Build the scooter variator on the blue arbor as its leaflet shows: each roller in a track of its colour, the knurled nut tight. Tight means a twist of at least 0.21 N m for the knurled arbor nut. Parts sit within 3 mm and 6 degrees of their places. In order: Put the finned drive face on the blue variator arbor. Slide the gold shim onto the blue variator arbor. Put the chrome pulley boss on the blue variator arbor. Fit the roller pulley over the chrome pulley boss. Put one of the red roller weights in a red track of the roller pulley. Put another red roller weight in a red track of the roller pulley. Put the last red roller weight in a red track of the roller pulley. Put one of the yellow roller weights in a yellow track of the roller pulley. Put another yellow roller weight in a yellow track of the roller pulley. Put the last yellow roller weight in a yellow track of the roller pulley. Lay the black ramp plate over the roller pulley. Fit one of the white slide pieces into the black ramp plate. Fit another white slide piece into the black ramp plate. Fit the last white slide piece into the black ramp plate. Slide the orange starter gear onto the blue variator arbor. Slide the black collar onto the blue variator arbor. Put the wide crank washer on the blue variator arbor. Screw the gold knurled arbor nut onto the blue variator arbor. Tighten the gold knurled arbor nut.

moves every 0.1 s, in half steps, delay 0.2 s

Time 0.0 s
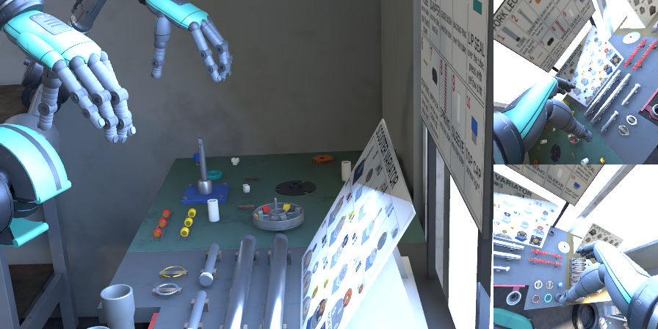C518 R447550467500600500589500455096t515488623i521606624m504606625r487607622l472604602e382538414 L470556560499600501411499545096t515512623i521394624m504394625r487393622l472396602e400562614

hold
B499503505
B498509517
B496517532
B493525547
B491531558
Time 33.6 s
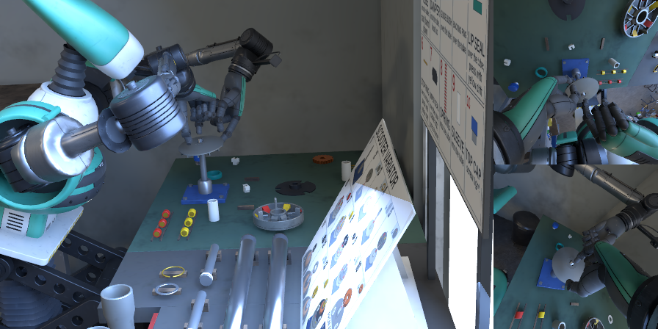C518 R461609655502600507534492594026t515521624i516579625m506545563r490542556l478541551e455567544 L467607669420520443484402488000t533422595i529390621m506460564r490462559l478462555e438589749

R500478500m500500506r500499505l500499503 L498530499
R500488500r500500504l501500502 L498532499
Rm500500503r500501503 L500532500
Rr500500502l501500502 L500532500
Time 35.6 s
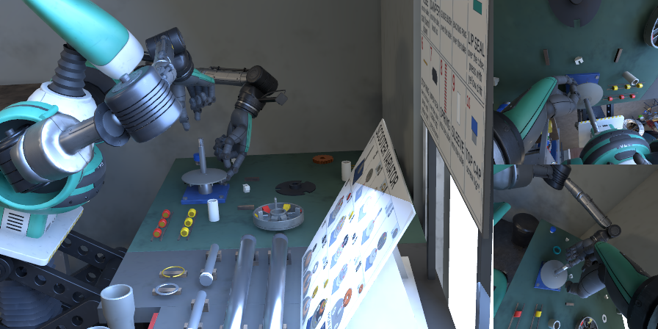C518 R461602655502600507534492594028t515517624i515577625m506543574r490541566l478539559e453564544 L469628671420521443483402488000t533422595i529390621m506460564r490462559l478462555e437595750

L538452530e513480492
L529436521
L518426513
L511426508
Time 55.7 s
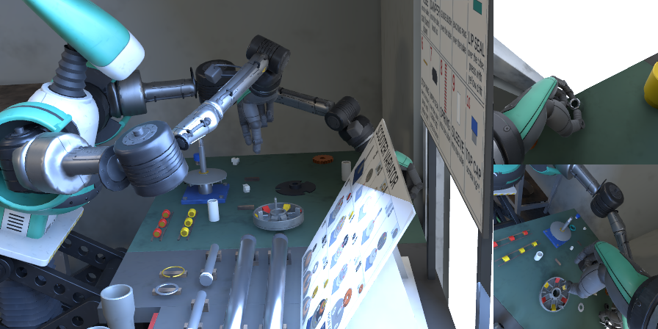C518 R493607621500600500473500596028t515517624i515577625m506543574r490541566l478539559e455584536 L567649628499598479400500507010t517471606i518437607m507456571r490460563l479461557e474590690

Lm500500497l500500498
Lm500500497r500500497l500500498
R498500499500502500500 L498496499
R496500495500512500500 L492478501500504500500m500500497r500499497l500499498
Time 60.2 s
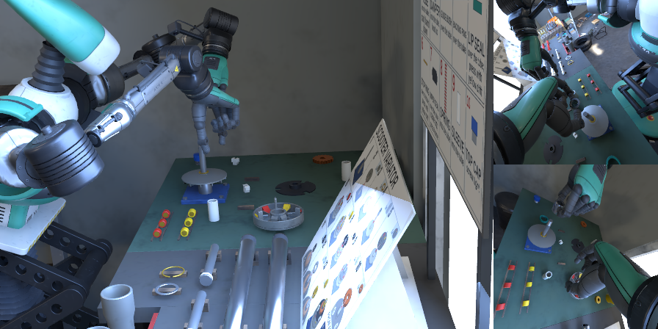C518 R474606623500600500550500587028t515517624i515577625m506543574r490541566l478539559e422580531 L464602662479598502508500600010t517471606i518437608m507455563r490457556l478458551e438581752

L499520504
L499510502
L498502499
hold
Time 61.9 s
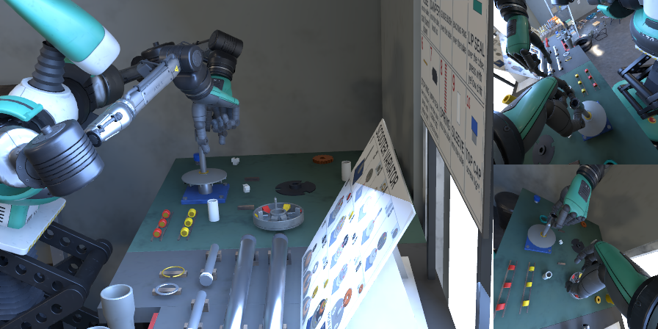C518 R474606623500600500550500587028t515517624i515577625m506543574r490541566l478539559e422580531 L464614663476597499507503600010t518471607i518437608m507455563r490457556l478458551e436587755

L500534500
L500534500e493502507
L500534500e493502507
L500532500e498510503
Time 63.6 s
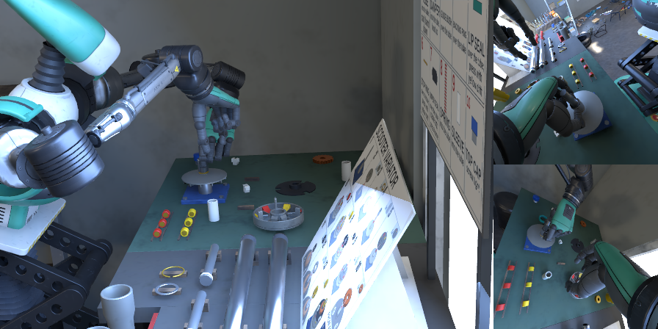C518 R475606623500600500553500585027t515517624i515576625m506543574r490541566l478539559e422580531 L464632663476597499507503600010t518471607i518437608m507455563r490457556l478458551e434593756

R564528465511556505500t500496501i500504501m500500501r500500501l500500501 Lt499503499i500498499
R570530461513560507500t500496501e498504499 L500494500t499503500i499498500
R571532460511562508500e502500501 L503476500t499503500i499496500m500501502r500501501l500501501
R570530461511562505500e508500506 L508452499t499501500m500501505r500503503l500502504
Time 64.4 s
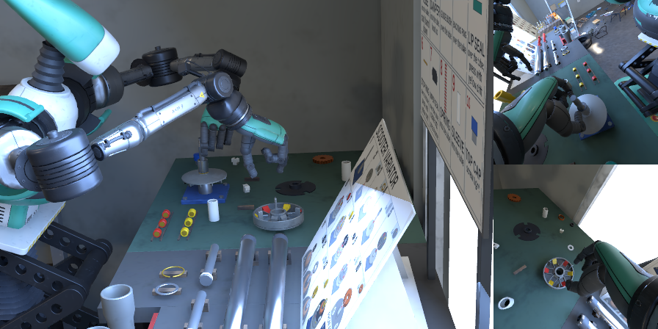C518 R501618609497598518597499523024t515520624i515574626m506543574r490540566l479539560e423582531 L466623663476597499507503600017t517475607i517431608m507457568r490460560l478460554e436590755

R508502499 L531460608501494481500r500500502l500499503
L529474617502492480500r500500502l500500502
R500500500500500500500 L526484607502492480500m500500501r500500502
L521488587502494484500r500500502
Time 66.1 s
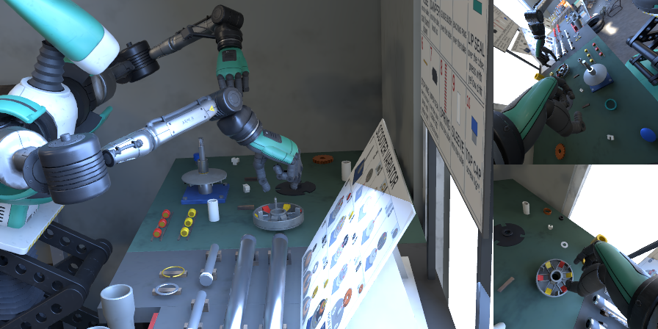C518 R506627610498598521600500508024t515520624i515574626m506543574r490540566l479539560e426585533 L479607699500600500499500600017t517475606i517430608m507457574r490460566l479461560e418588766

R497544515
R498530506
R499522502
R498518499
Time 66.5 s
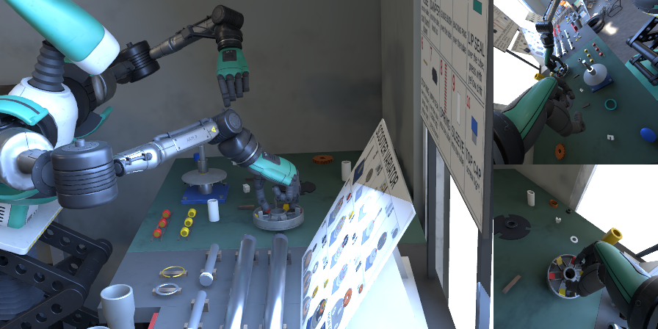C518 R505639615498598521600500507024t515520624i515574626m506543574r490540566l479539560e428588535 L479607699500600500499500600017t517475606i517430608m507457574r490460566l479461560e418588766

hold
hold
hold
Rt500501500i500494500
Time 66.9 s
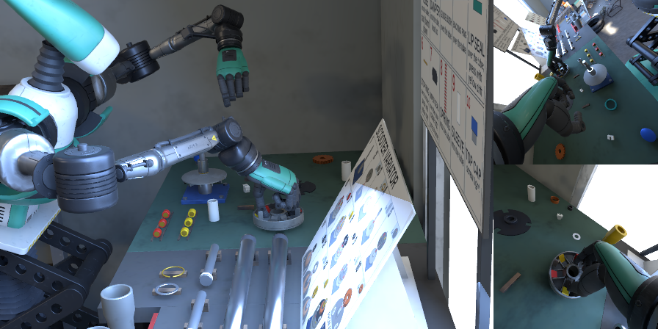C518 R504643615498598521600500507025t515519624i515574626m506543574r490540566l479539560e428590535 L479607699500600500499500600017t517475606i517430608m507457574r490460566l479461560e418588766

hold
Ri500493500
R500502500t500507499i500494498
Rt500516497i501486496m500500498r500500497l500500498
Rt501524494i503479493m500500497
Rt501525494i503478493m500500497r500500497l501500497
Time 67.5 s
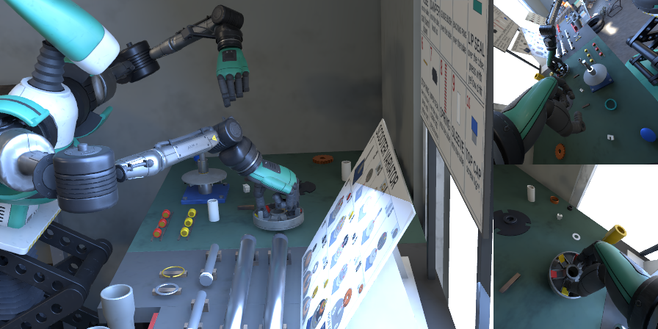C518 R504643615498598521600500507023t516519624i515571626m506543574r490540566l479539560e429590535 L479607699500600500499500600017t517475606i517430608m507457574r490460566l479461560e418588766

Rt501519496i502482495m500500497r500500497
Rt500512498i501490498m500500497r500500497l501501498
R501504498t500506499i501496499m500500497r500500497l500500498
R501502498r500501499l500501499
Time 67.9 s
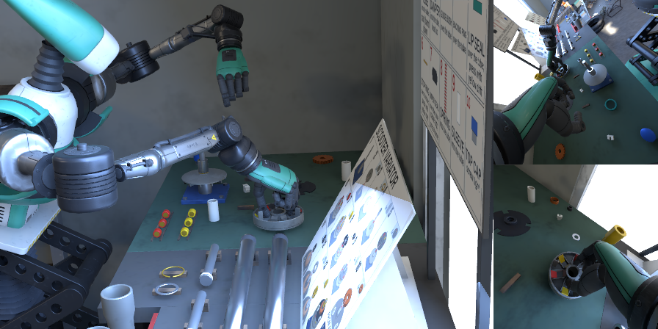C518 R504642615499598521600500507018t515522624i515568625m507543570r490540562l479539556e429590535 L479607699500600500499500600017t517475606i517430608m507457574r490460566l479461560e418588766

R500500500
Rm500500501r500501501l500500501
R500498500m500500502 L500498500
hold
R500498500
R500496500
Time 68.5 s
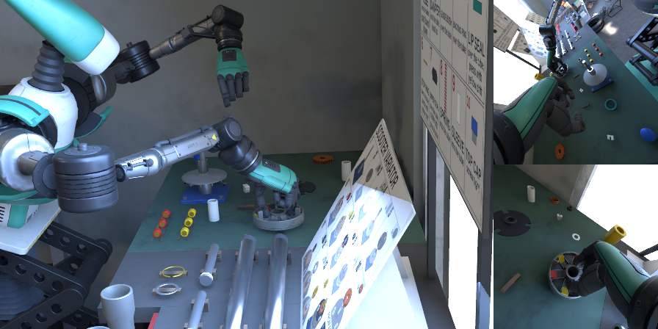C518 R504642615498598521600500507020t515521624i516569625m507543568r490541561l479540555e429590535 L479607699500600500499500600017t517475606i517430608m507457574r490460566l479461560e418588766

hold
R500496500t500507499
Rt501508499i500494500
R500496500t501509498i500492499m500501498r500500498l500501498
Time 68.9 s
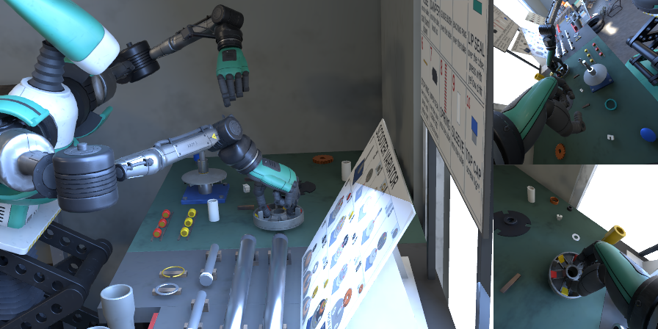C518 R504642615498598521600500507018t515522624i516568625m507543569r490541561l479540556e429590535 L479607699500600500499500600017t517475606i517430608m507457574r490460566l479461560e418588766

R500496500t501509498i501490498m500500497r499500497
Rt501510498i501489498m500500497l501501498
Rm500500497r500501497l500501498
Rt501513498i501487497m500500497l500501498
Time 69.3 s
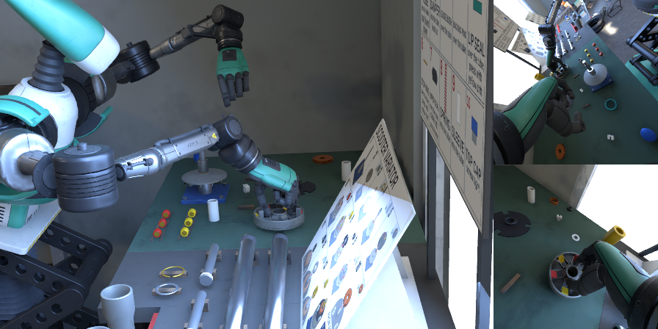C518 R504641615498598521600500507017t515524624i515568625m507544567r490541559l478541554e429590535 L479607699500600500499500600017t517475606i517430608m507457574r490460566l479461560e418588766

Rt501510498i501490497m500501498r500501498
Rm500501498l500500499
R498490499
R498476499t501513497i502488497r500501499
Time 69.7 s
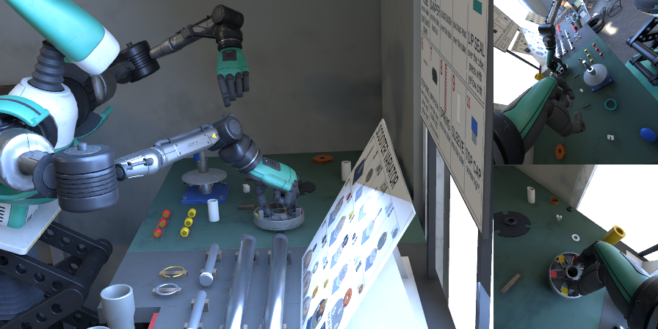C518 R505641615498598521600500507017t515524624i515567625m507544564r490542557l478542552e429590535 L479607699500600500499500600017t517475606i517430608m507457574r490460566l479461560e418588766

R495460506500496500500t501515496i502486496
R487448518500490500500t502518496i503484496
R476442530500482500500t502520495i503481495
R465436542500474500500t502522494i503479494e500474503
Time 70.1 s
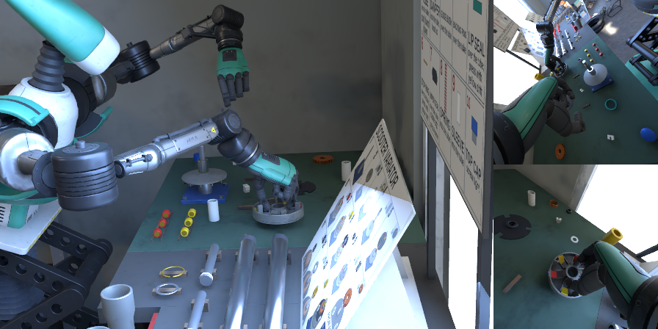C518 R504637615498598521600500508017t515524624i515567625m507545563r490543556l478542551e428588535 L479607699500600500499500600017t517475606i517430608m507457574r490460566l479461560e418588766

R458434548500468500500i503477492e504472508
R456434555500466500500e507476510
R456434555500466500500e511476515
R457434553500468500500
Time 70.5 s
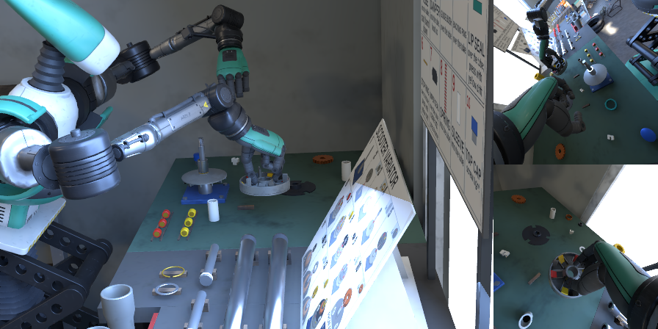C518 R497624624495598520597500526016t515525624i515567625m507545563r490543556l478542551e429583536 L479607699500600500499500600017t517475606i517430608m507457574r490460566l479461560e418588766

R456432555502466501500
R454432558502464501500
R450440563500464500500
R443454570500462500500
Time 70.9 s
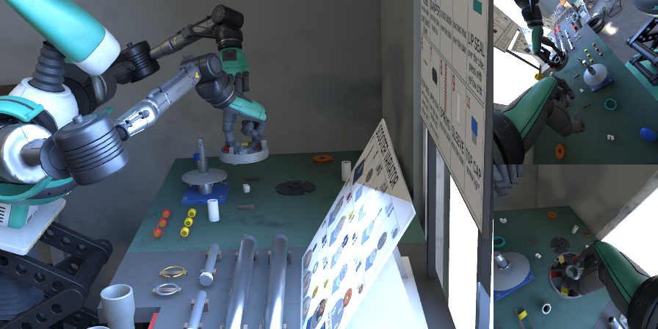C518 R487610635490598518587500549017t515524624i515567625m507545563r490543556l478542551e432578540 L479607699500600500499500600017t517475606i517430608m507457574r490460566l479461560e418588766

R439468574502462501500e525482540
R439484574502464501500
R445494569500468500500
R454500558500474500500
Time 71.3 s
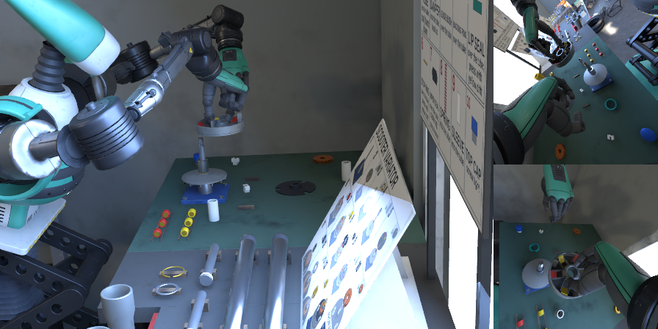C518 R475600650485598514570500572017t515524624i515567625m507545563r490543556l478542551e437574548 L479607699500600500499500600017t517475606i517430608m507457574r490460566l479461560e418588766

R468504538502482501500
R484510518502492501500
R494510505
hold
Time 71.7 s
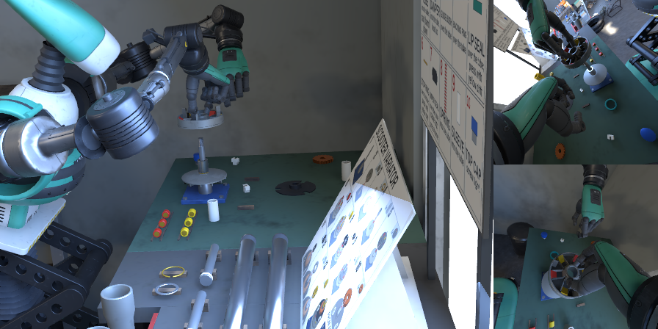C518 R465600662482598511554500584017t515524624i515567625m507545563r490543556l478542551e442574556 L479607699500600500499500600017t517475606i517430608m507457574r490460566l479461560e418588766

hold
hold
hold
hold
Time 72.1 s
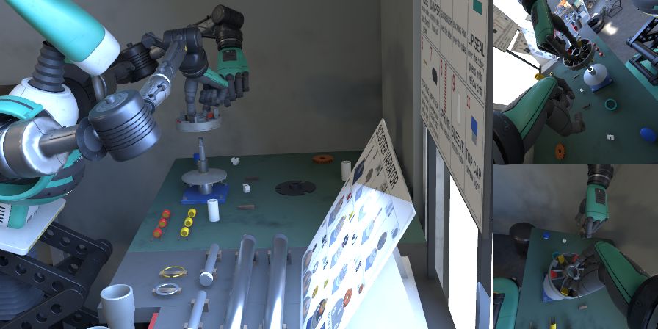C518 R464602663482598511553500585017t515524624i515567625m507545563r490543556l478542551e443575557 L479607699500600500499500600017t517475606i517430608m507457574r490460566l479461560e418588766

R500512500502498501500
R500528500503496502500
R500536500
R500536500503498500500e499514492
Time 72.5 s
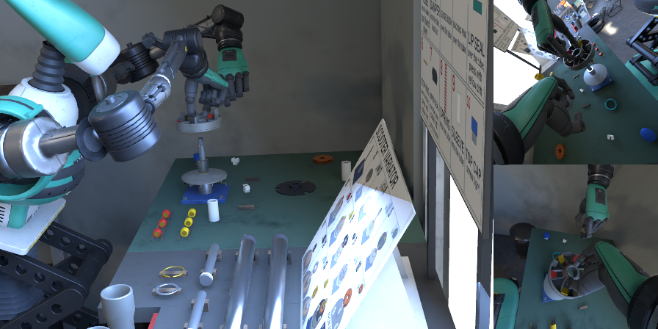C518 R465603663482598512553500585017t515524624i515567625m507545563r490543556l478542551e443576556 L479607699500600500499500600017t517475606i517430608m507457574r490460566l479461560e418588766

R500536500e497510490
R500536500500500500500
R500532500
R500524500t502523493i504479493
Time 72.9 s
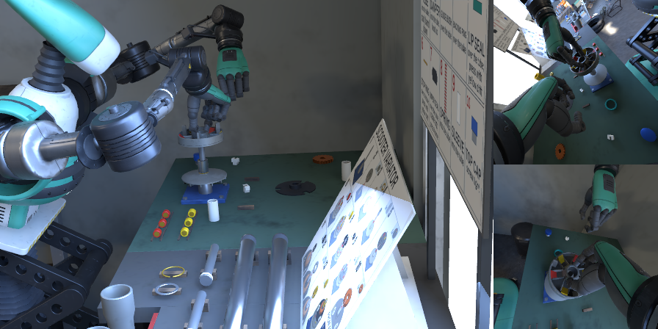C518 R465611663481597513551498586017t515524624i515567625m507545563r490543556l478542551e443580555 L479607699500600500499500600017t517475606i517430608m507457574r490460566l479461560e418588766

R498512499
hold
hold
hold
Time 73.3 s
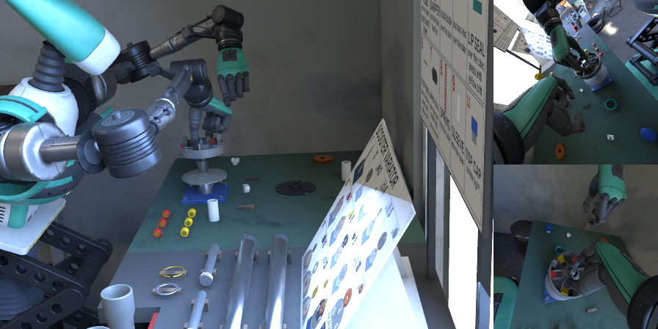C518 R465617663481597513551499586016t515525624i516567625m507545563r490543556l478542551e443582554 L479607699500600500499500600017t517475606i517430608m507457574r490460566l479461560e418588766

hold
R498506499502502501500
R500514497503504502500
R500516497
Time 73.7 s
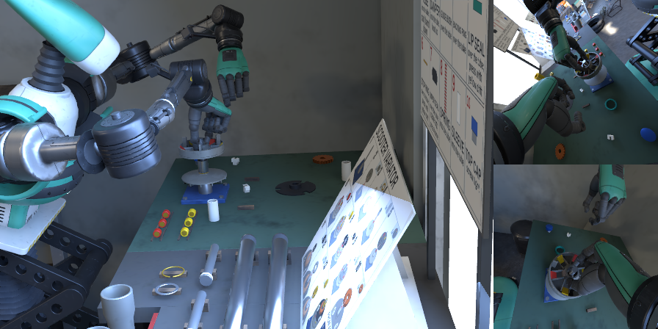C518 R465617663481597513552499586016t515525624i516567625m507545563r490543556l478542551e443582554 L479607699500600500499500600017t517475606i517430608m507457574r490460566l479461560e418588766

R500512500
hold
hold
hold
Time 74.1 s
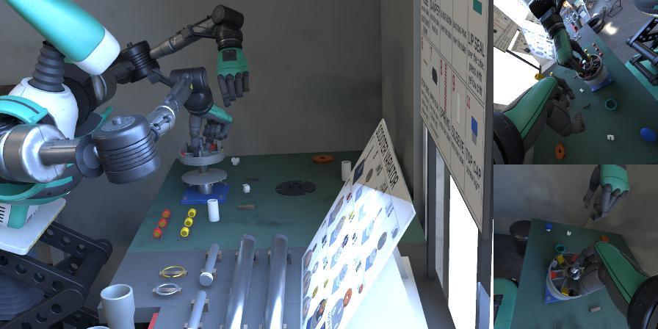C518 R465621663480597514553498585016t515525624i516567625m507545563r490543556l478542551e443584553 L479607699500600500499500600017t517475606i517430608m507457574r490460566l479461560e418588766

hold
hold
R500508500
R498518499
R498522499
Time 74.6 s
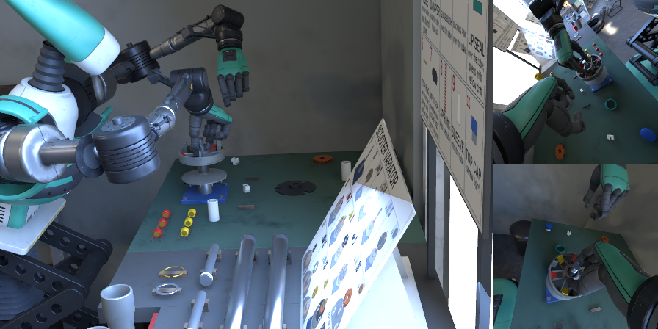C518 R465621663480597514553498585016t515525624i516567625m507545563r490543556l478542551e443584553 L479607699500600500499500600017t517475606i517430608m507457574r490460566l479461560e418588766

R500520500
R500514500
R500508500
Rt504522493
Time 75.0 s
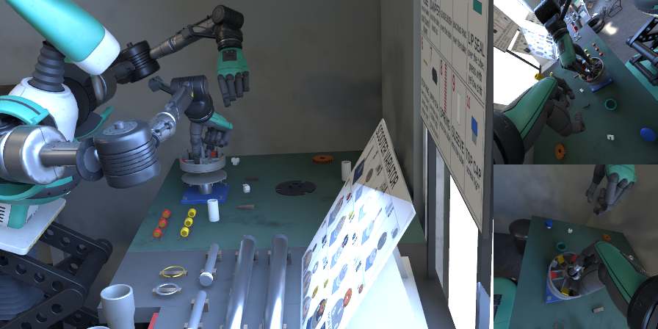C518 R465625663480597514553498585016t515525624i516567625m507545563r490543556l478542551e443586553 L479607699500600500499500600017t517475606i517430608m507457574r490460566l479461560e418588766

hold
hold
R498498499 Lt500500501i500499502
Lt501506508i499492510
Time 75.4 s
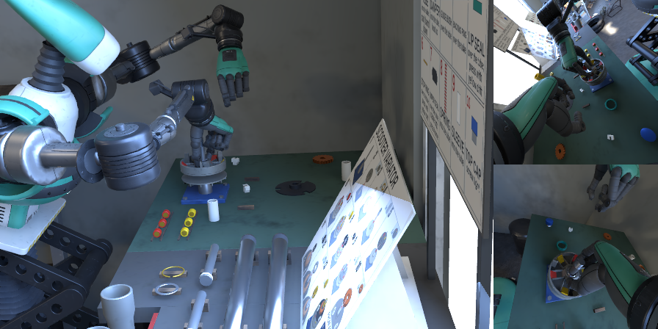C518 R465627663480597514553498585016t516525624i516567625m507545563r490543556l478542551e443587553 L479607699500600500499500600017t517475606i517430608m507457574r490460566l479461560e418588766

Lt501518516i498479516
Lt501528516i499472513
Lt498529507i500478505
Lt498517500i501489499
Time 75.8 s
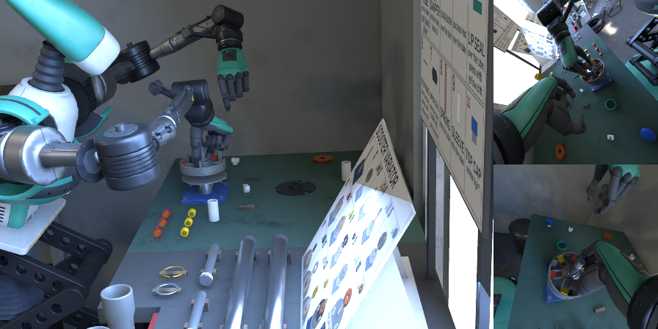C518 R465627663480597515553498585016t516525624i516567625m507545563r490543556l478542551e443587553 L479607699500600500499500600029t518483616i515419620m507457574r490460566l479461560e418588766

Lt497509498i500495498
hold
hold
Li500499500
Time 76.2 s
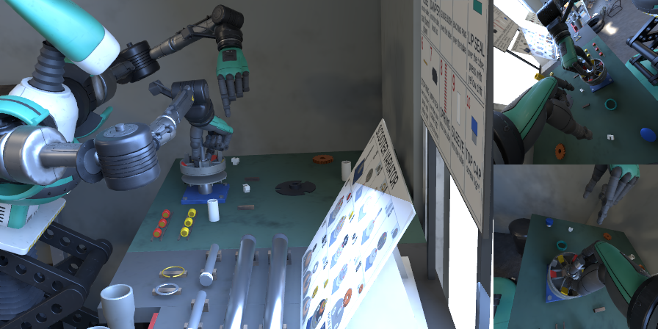C518 R465627663480597515553498585016t516525624i516567625m507545563r490543556l478542551e443587553 L479607699500600500499500600069t516510623i515397624m507457574r490460566l479461560e418588766

hold
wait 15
Rt502521494i502480494
Rt501510498i501490498
Rt500499500i501500500
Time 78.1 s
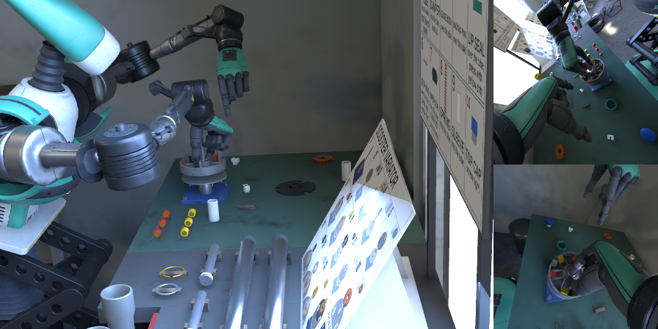C518 R465627663480597515553498585016t516525624i516567625m507545563r490543556l478542551e443587553 L479607699500600500499500600072t515513623i515394624m507457574r490460566l479461560e418588766

Ri501501500
Rt500499500i500501500
Rt500499500i500502500
R500500500t500498500i500502500
Rt500498500i500502500
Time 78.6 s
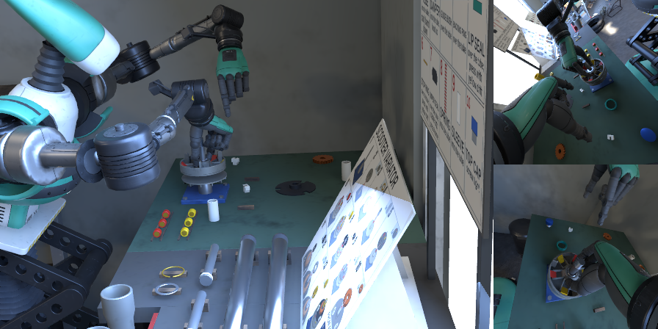C518 R465627663480597515553498585021t516522624i516570626m507545563r490543556l478542551e443587553 L479607699500600500499500600072t515513623i515394624m507457574r490460566l479461560e418588766

Rm500500501r500499501l500500501
Rm500499505r500498504l501498503
Ri499501500m500499506l500499503
Rt499500500m500500506r500499506l501498505
Rm500500506
Rm500500505r500500504l500500503
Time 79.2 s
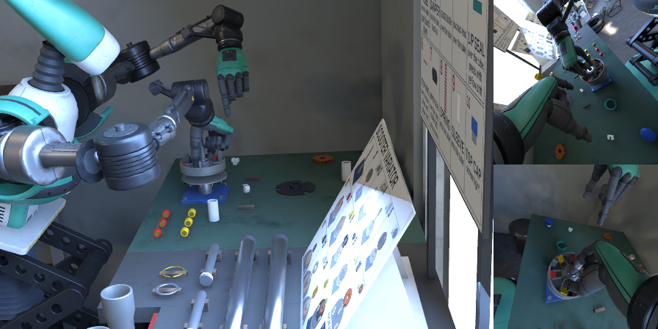C518 R465627663480597515553498585023t516520624i516572626m507544567r490541559l478540554e443587553 L479607699500600500499500600072t515513623i515394624m507457574r490460566l479461560e418588766

Rl500500502
R501486498r500500502
R505466496l501500501e499482502 Lt500497501i500502501
R510442493r500499501l501500501e497472500 L494496488499500502500t500489502i500512502
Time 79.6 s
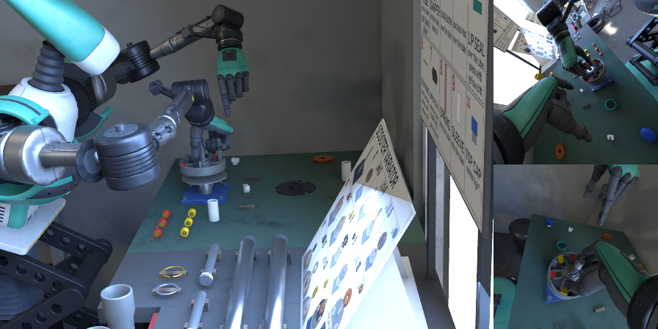C518 R465627663480597515553498585023t515520624i515573626m507544573r490541564l478539558e443587553 L479607699500600500499500600072t515513623i515394624m507457574r490460566l479461560e418588766

R515426489r500499501e496470502 L486490468499500504500t500484502i500517502e512490494
R527426470498498496500 L478484442501502506500t500487500i500514500e525482486
R540440445496496492500 L469478419501502508500t500491500i500510500
R552464421493494490500 L461480400500502510500t500491500i500511500
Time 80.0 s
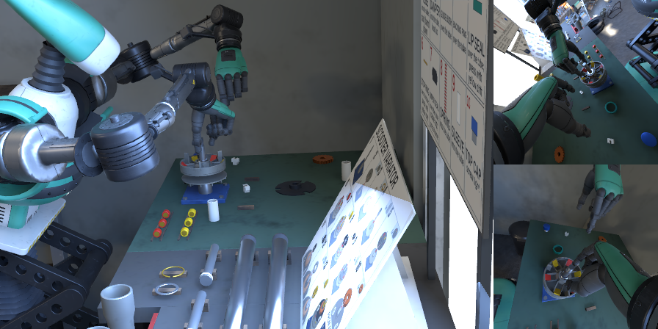C518 R467616662480597515553498585023t515520624i515573626m507544574r490540566l479539559e442582553 L478606696498600500499500600055t515502625i515407626m507457574r490460566l479461560e419587766

R559482404492490487500 L456480390499502512500t500487500i500512500
R560494400491490486500e472508460 L454486386500502514500i500511500e555480458
R560498400489490485500e473504466 L452492385498502513500t500491500i500512500e557476452
R553496410491492486500e477504474 L454504386499502512500t500491500i500505500e556480449
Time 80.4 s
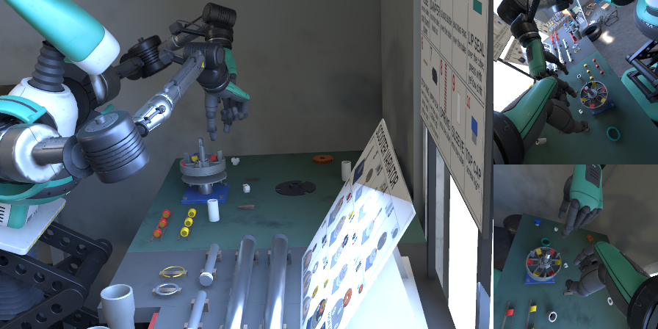C518 R478607646488599509549498587023t515520624i515573626m507544574r490540566l479539559e438582546 L470602676491600501501499600034t515489625i515421626m507457574r490460566l479461560e429584760

R545498424491494489500e482506480 L456520387499502512500t500491500i500506500e556490442
R534498446494494491500e489502487 L460540395498502513500t501497499i501507499e550498440
R522500466496496495500 L463564404500500514500t501486496i502519495m500500497r500499498l500499498
R510498483497498498500 L467582415498500513500t500498499i500502499m499500500r500499500l501500500
